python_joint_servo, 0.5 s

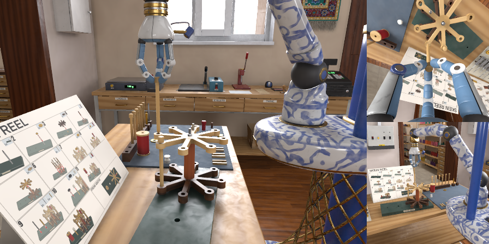R joints -37 32 -17 67 9 82 -66, 537 239 330, 1 0 -100, 5 100 0, 10, tips 0 -11 146, 13 7 146, -12 8 146. Torso joints 583. Base. Camera 419 904 405, 7 -96 -28, -100 -7 0
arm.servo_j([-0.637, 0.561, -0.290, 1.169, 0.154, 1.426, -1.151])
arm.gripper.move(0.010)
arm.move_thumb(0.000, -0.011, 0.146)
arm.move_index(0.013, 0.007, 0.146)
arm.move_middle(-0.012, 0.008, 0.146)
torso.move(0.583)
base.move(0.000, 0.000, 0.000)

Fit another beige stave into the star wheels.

arm.servo_j([-0.640, 0.563, -0.286, 1.202, 0.154, 1.389, -1.150])
arm.gripper.move(0.000)
arm.move_thumb(0.000, -0.004, 0.142)
arm.move_index(0.000, 0.002, 0.139)
arm.move_middle(0.000, 0.002, 0.139)
